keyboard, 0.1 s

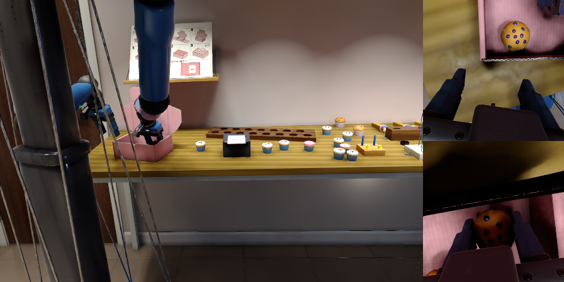R -278 459 1363, 11 94 32, 94 0 -34, 51. L -456 359 1272, 16 95 26, 85 0 -53, 76. Base. Camera 493, -1 31 95, 100 4 0

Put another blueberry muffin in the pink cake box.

R> z16
